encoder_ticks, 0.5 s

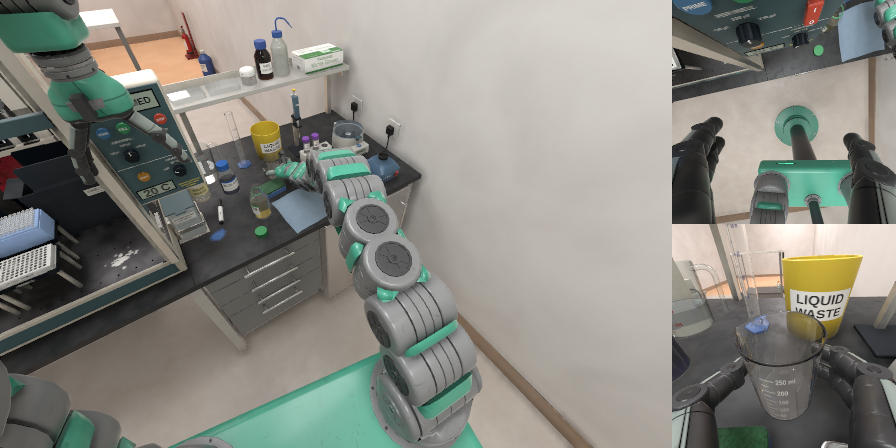R joints -6 26 6 15 -44 -11 117, 1002 -136 57, 89 30 -35, 32 -95 0, 63, tips 0 -42 145, 12 37 147, -12 38 147. L joints -6 4 -1 15 2 35 94, 512 150 482, 0 0 -100, -6 -100 0, 126, tips 0 75 145, 12 -74 147, -12 -74 147. Camera 22 -29 768, 61 -25 -76, -37 -93 0
1979,2341,2118,2220,1549,1923,3380,63,0,-42,145,12,37,147,-12,38,147,1980,2094,2036,2224,2072,2450,3114,126,0,75,145,12,-74,147,-12,-74,147

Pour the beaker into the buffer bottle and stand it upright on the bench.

1979,2345,2118,2218,1552,1923,3378,67,0,-45,145,12,40,147,-12,41,147,1980,2094,2036,2223,2072,2451,3114,126,0,75,145,12,-74,147,-12,-74,147
